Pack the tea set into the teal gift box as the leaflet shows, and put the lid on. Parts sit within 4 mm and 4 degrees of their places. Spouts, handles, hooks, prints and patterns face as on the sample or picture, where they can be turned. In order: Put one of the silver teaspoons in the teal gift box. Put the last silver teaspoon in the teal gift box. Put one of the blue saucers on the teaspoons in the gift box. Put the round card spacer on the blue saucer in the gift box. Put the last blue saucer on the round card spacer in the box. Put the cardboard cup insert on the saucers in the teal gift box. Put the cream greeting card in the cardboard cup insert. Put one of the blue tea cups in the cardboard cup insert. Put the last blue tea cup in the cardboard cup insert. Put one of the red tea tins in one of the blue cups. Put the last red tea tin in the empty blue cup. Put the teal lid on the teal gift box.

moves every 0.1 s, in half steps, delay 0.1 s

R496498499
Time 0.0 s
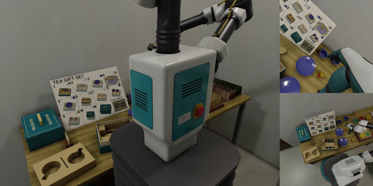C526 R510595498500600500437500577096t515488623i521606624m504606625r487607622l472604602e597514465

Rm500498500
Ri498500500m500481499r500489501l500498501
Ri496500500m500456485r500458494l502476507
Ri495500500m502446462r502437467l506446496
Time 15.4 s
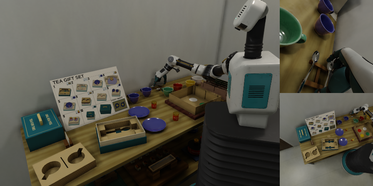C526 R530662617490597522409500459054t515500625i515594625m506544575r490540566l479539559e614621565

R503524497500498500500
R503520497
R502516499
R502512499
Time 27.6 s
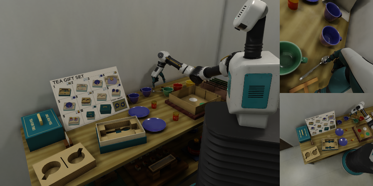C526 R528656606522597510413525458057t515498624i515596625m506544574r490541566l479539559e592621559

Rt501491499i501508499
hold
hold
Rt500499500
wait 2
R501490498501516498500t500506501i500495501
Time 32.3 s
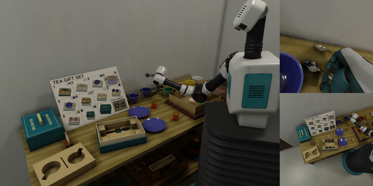C526 R525670601500600500498500600005t517533606i518561608m506544574r490540566l479539560e592645536

R502510499
hold
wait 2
Rt500505500i500495500
hold
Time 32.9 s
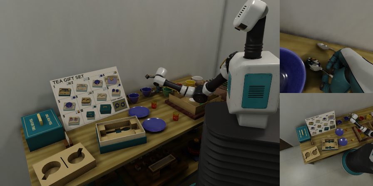C526 R525672601501600500497500600005t517533606i518561608m506544574r490540566l479539560e593646536

Ri500495500
Ri501495500
Ri501495500
Rt500499500i500498500
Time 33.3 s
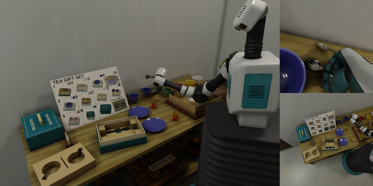C526 R525672601501600500497500600000t518538607i519556608m506543574r490540566l479539560e593646536

Rt500500499i500499499l500500499
Rt501503497i501497497m500500497r500501498l500500497
Rt501505497i501496497r500500497
Rm500500497r500500497l501500497
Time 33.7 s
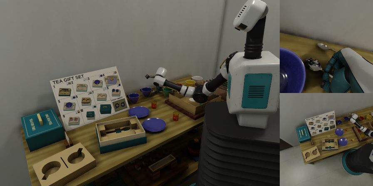C526 R525672601501600500497500600000t518537606i519554607m506544573r490540565l479539559e593646536

Rt500502499i500497499m500500497r500500497l501501498
Rm500500497r500500497l501501498
Rm500500497r500501498l500501498
Rt500503499m500500497r500501498
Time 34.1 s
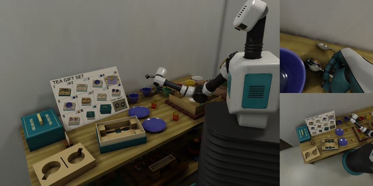C526 R525672601501600500497500600000t518538605i519553607m506544569r490540561l479540555e593646536

hold
hold
R501490496
R501484496
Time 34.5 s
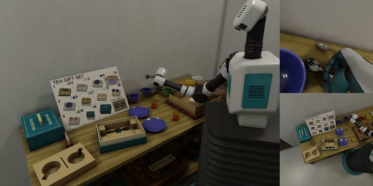C526 R525672601501600500497500600000t518538605i519553607m506544566r490541560l479541554e593646536

R501476498
R502472499
R502468499
R501466498
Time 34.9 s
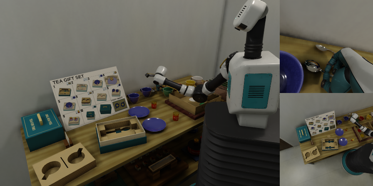C526 R525669601501600500497500600000t517538606i519552607m506544566r490541560l479541554e592645537

R501476498
hold
hold
R507494506496486499500
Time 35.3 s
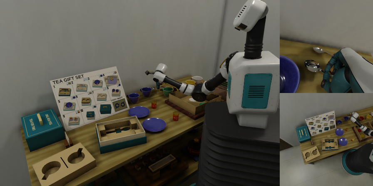C526 R525665601501600500497500600000t517538606i519552607m506544566r490541560l479541554e592644537

R513492514492470498500
R519492520492460500500
R520494518492460500500
R518494518492460500500
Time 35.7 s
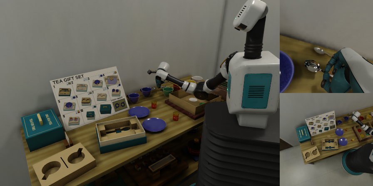C526 R527664603502600496480504598000t517538606i519552607m506544566r490541560l479541554e598643543

R516494517490460499500
R517494520490460499500
R517496520492462500500
R517496520492462498500
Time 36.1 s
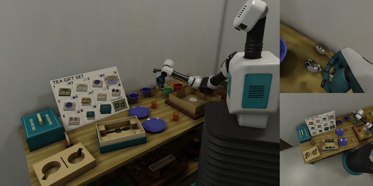C526 R531664607505599490454511588000t517538606i519552607m506544566r490541560l479541554e608637552

R518498518492460498500
R516498517492460500500
R516502517490462499500
R516504517492464500500
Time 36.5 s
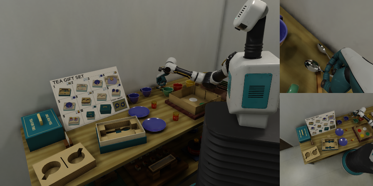C526 R534664611509599486432516571000t517538606i519552607m506544566r490541560l479541554e614631559

R515508515492468500500
R510510509496476501500
R507510504498486499500t501503499i500498500m500500501
R504506501
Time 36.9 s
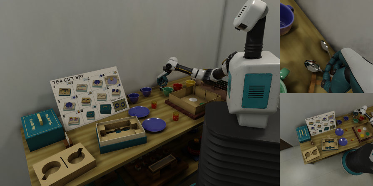C526 R537667614513598483418520553000t517538606i519552607m506544566r490541560l479541554e614627562

hold
Rt501504498i500497499
hold
R501496496
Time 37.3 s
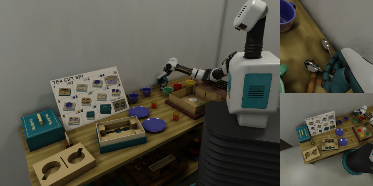C526 R537668615514598484416521551000t518538606i519552608m506544567r490541560l479541554e614627561

R501498496500498500500
R501500498498494501500
R502500499
R502500499
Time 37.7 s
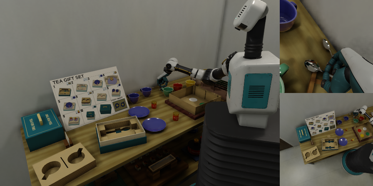C526 R537669615514597483415521549000t518538606i519552608m506544567r490541560l479541554e613627561

hold
hold
R501496498
hold
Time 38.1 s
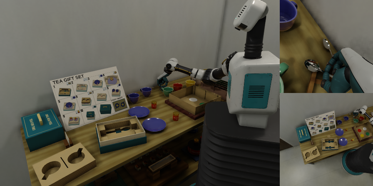C526 R537669615514598483415521548000t518538606i519552608m506544567r490541560l479541554e613627562

R501496498500498500500
hold
hold
Rt501503499
R503496497t500501500i500499500
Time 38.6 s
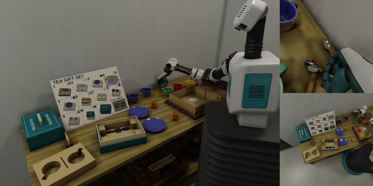C526 R537669615514597483415521548000t518538606i519552608m506544567r490541560l479541554e613627561

Rt500499500i500501500
Rt500497500i500503500
Rt500495500i499506500
Rt500493501i499509500m500500502r500500502l500500502
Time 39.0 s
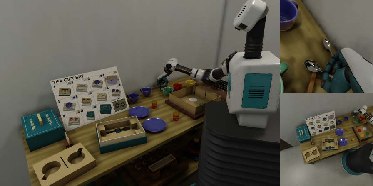C526 R537669615514597483415521548000t518537606i519553608m506544567r490541560l479541554e613627562

Rt500496500r500498503l500500503
Rt500499500m500500502r500498503
Rm500500505r500499503
Rl500500502
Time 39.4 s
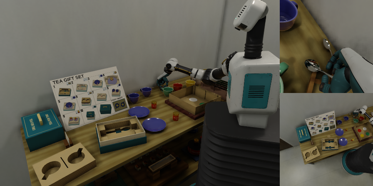C526 R537669615514597483415521548006t518531607i518562608m506544569r491539562l479541557e613627562

hold
R501492498r500501501l500499501
R501488498m500500501r500501502l500498501
R501478496
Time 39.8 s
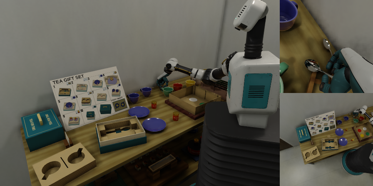C526 R537669615514597483415521548006t518532607i518562608m506543573r491539565l478540558e613626562

R501470496
R496460491502494494500
R490452485502486486500
R485448481503482482500
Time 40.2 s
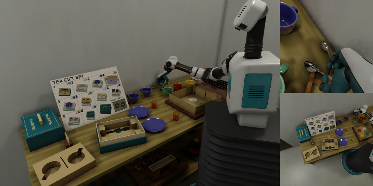C526 R537664615516597483414522547006t518532607i518562608m506543574r491540566l478539559e612625562

R486452483503484482500
R493468490503490488500
hold
hold
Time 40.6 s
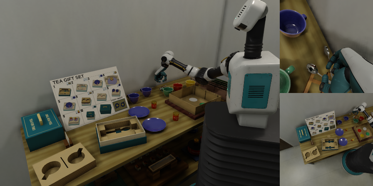C526 R534655612528595488413530538006t518532607i518562608m506543574r491540566l478539559e601624560

R503496497
hold
hold
Rt500499501i499502502m500500501
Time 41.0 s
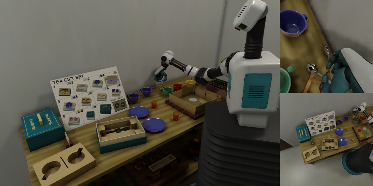C526 R535655612528595488413531538006t518532607i518562608m506543574r491540566l478539559e601624560

Rt500492509i499510511m499501510
Rt501479516i500524517m498514534
Rt500465515i503535513m499542547
Rt498469508i505528505m500554537
Rt498480500i506514499m502546514
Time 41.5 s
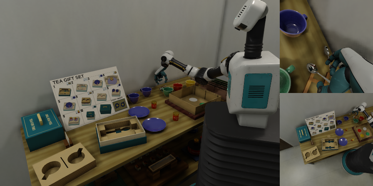C526 R534655612528595488413531538049t518510623i518589626m505558611r491540566l478539559e601624560

Rt498490498i504506498m502525501
hold
Rm500504500
hold
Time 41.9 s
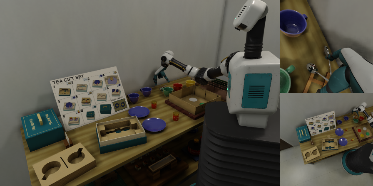C526 R534655612528595488413531538096t515488623i523601626m507605625r491540566l478539559e601624560

R501494496499498498500t500511501i500491500m500488500
R499490496t500516502m500488500
R496488493497496495500t500515501i500491499m500489500
R494490492498496493500t500511500i500492499m500488500
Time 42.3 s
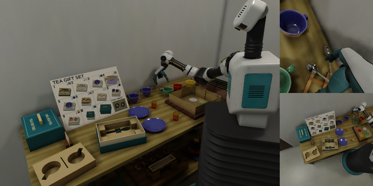C526 R534655612529595487413532537082t515498625i523593626m506597625r491540566l478539559e600624560

R492492491t500511500i500490500m500488500
R495494490499498496500t500512500i500488500m500488500
R495494490497496495500t500511500i500488500m500488500
R495494490498496493500t500509500i500488500m500488500
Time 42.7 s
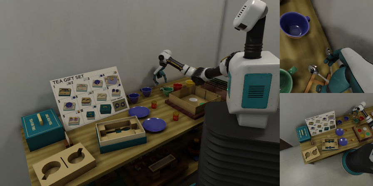C526 R533654611533594487413535535055t515512625i523582626m506582625r491540566l478539559e595623559

R493496490498496493500t500509500i500488500m500488500
R493496490499496496500t500510500i500488500m500487500
R493496490499496496500t500511500i500494500m500494500
R495496490499498496500t500505500i500495500m500494500
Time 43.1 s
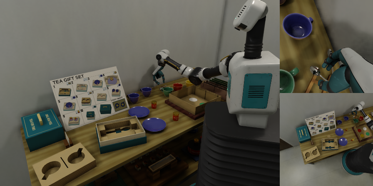C526 R531654609537592486414540531027t515524625i523566626m506567626r491540566l478539559e589622557

R492496491497498495500t500505500
R493498490498496493500t500503499i500496499m500496499r500500499
R493500490498496493500t500501499i500499499m500499499r499500500
R495502490500496494500t500501500
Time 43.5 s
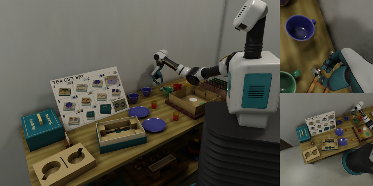C526 R530654608541590485415544529014t515532625i523561625m506561625r491540566l478539559e584621555

R496502493499496496500m500501500
R496504493499496496500
R496504493499498496500i500500501
R496504493499498496500
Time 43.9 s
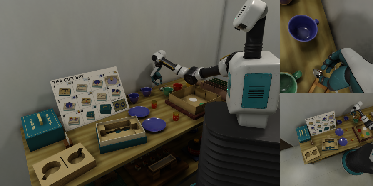C526 R528655607545588486416547526013t515533625i523561625m506561625r490540566l478539559e581620553

R498506493500496494500
R498506493498496493500
R497506495497496495500
R499506496499496496500
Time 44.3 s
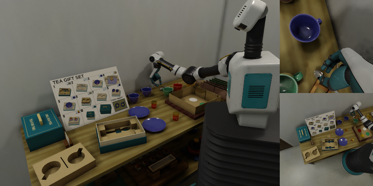C526 R527657606549586486417551524013t516533625i523561626m506561625r490540566l478539559e577618552

R501506496499496496500
R501506496499498496500
R501506496499498496500
R501504496499498496500
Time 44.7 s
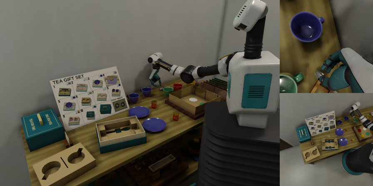C526 R527659606552584486419554521013t516533625i523561626m506561625r490540566l478539559e574616551

R501504496499496496500
R501504496499496496500
R501502496501498496500
hold
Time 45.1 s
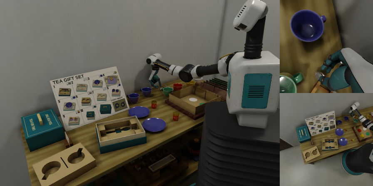C526 R527661606555582486420557519013t516533625i523561626m506561625r490540566l478539559e571614550

R503496497
hold
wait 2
R506508495
R508520494
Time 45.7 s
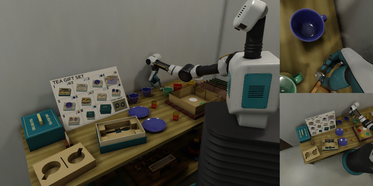C526 R527661606556582487420558519013t516533625i523561626m506561625r490540566l478539559e571614550

R510526495
R507520496
R506508495
hold
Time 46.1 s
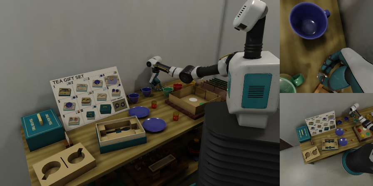C526 R528666605556582487421558519013t516533625i523561626m506561625r490540566l478539559e572616549

hold
hold
Rt499506500i500494500m500496501
R503496497
Rt500506500i500493500m500495500
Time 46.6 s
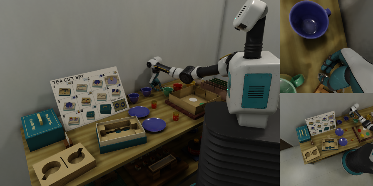C526 R528667605556582487420558519011t515534625i523560626m506560625r490540566l478539559e573617549

Rt500506499i500494499m500494499
Rt500501499m500494499
Rt501505498m500499499
Rt501512496i499495498m500498498r500500498l501501499
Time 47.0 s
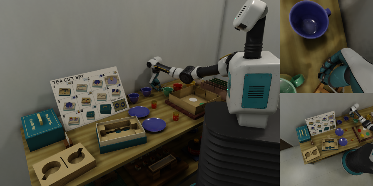C526 R528667605556582487420558519000t515538625i524553626m506553625r490540566l478539559e573617549

Rt502519493i498493497m499496497r500500497l501501497
Rt502519493i498492497m499494497
Rr500500497l501500497
R503494497t502517494i497491496r500500497
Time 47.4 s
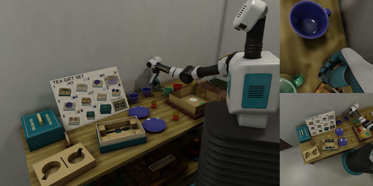C526 R528667605556582487421558519000t515541624i524553626m506553624r490540563l479540557e573617549

R503482497l500501498
R503466497499498502500r500501497l500500498
R506450495501490511500
R509442490503482520500t503516494r500501497l500501498
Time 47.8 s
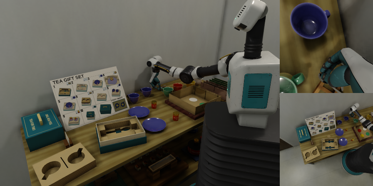C526 R528664605556582487420557519000t514541624i523553625m506554625r490540560l479540554e573617550

R518438482504476524500
R524436474501470525500
R533444459500466523500r500501498l500501499
R543456446499464518500
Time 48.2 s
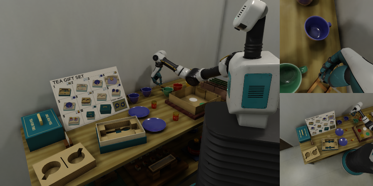C526 R530653603544590497410544506000t514541624i523553625m506554625r490541557l478541552e587623555

R550474435499462512500
R553486430498460508500
R553500426496460501500
R550512429498460493500
